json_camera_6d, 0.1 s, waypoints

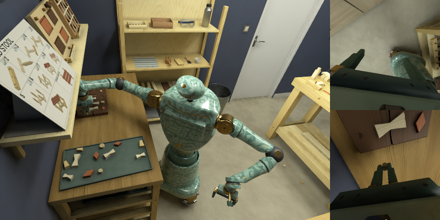R -553 12 1345, -7 77 63, 95 -14 27, 14. L 362 563 1193, -8 76 64, -90 -33 28, 110. Base. Camera 1869, 8 -76 -64
{"right": {"position": [-0.553, 0.012, 1.345], "rotation": [-0.298, -0.620, 0.726, 0.952, -0.139, 0.272], "gripper": 0.014}, "left": {"position": [0.362, 0.563, 1.193], "rotation": [-0.426, 0.558, -0.713, -0.901, -0.329, 0.281], "gripper": 0.110}, "base": [0.000, 0.000, 0.000]}

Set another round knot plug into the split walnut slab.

{"right": {"position": [-0.575, -0.002, 1.359], "rotation": [-0.303, -0.632, 0.713, 0.950, -0.138, 0.281], "gripper": 0.000}, "left": {"position": [0.363, 0.563, 1.192], "rotation": [-0.426, 0.557, -0.713, -0.901, -0.329, 0.282], "gripper": 0.110}, "base": [0.000, 0.000, 0.000]}
